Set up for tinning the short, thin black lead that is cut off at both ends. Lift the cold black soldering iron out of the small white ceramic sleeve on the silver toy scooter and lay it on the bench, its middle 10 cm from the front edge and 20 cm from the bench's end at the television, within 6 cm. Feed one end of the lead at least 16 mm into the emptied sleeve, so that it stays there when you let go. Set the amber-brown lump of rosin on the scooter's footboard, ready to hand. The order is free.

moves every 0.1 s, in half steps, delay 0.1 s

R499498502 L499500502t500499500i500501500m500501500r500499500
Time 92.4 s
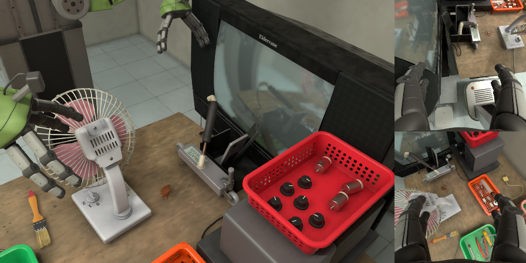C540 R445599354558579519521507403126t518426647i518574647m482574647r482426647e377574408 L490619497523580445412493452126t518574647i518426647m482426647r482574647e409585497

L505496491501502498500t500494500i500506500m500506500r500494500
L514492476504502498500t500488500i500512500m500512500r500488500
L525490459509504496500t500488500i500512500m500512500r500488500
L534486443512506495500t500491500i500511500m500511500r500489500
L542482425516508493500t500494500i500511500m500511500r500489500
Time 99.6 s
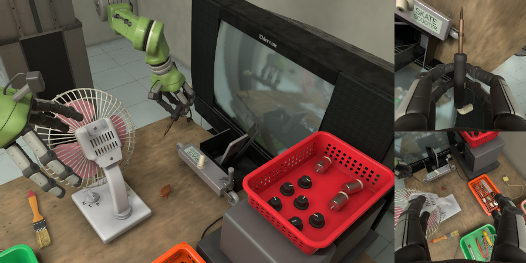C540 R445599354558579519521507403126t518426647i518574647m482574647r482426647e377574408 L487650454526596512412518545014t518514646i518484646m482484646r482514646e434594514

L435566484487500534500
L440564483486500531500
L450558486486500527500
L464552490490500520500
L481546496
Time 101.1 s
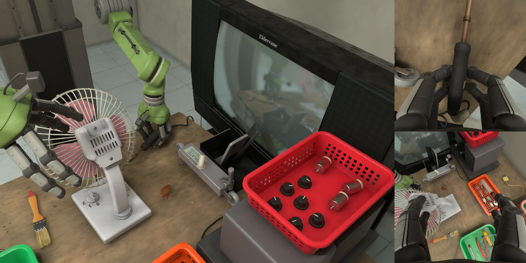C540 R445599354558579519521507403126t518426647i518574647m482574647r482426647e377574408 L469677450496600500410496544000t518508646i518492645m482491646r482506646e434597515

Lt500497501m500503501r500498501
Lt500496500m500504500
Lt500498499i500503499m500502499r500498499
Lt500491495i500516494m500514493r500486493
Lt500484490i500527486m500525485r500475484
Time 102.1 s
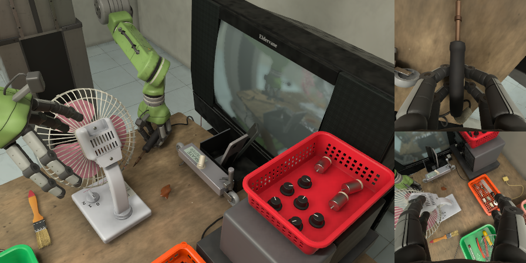C540 R445599354558579519521507403126t518426647i518574647m482574647r482426647e377574408 L469677450496600500410496544000t518503645i518492645m482494646r482505646e434597515

hold
hold
hold
hold
hold
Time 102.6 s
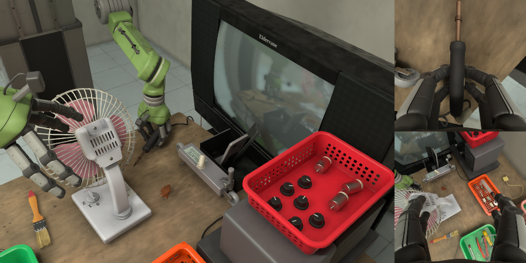C540 R445599354558579519521507403126t518426647i518574647m482574647r482426647e377574408 L469677450496600500410496544000t518503645i518492645m482494646r482505646e434597515

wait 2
Lt500494497i500510495m500512494r500488494
Lt500503500i500501498m500502498r500498498
Lt500516501i500489500m500488500r500513500
Lt500520502i500483502m500482501r500520501
Lt500518501i500483502
Lm500489501
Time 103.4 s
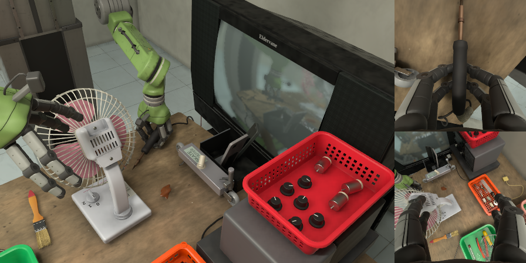C540 R445599354558579519521507403126t518426647i518574647m482574647r482426647e377574408 L469677449496600500410496544015t518516646i518485645m482486646r482513646e434597515

Li500496500
Lm500497500
L499496502
L499484502i500501500
L501472503
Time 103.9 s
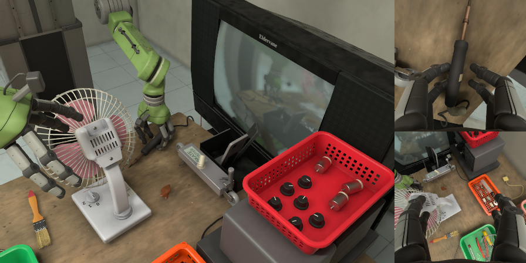C540 R445599354558579519521507403126t518426647i518574647m482574647r482426647e377574408 L469676450496600500410496544035t518525646i518474647m482475647r482525647e434596515

L507462504
L511454502m500501500
L512454503
L512460503
L509470501
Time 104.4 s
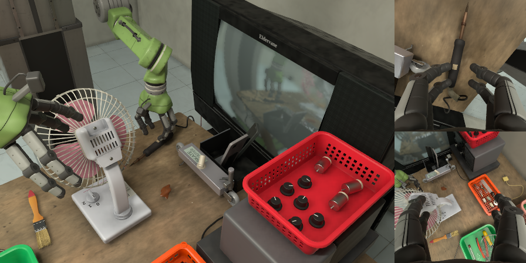C540 R445599354558579519521507403126t518426647i518574647m482574647r482426647e377574408 L471666450496600499410496544034t518525646i518475647m482475647r482525647e433595516

L504480500
hold
L501496503
hold
hold
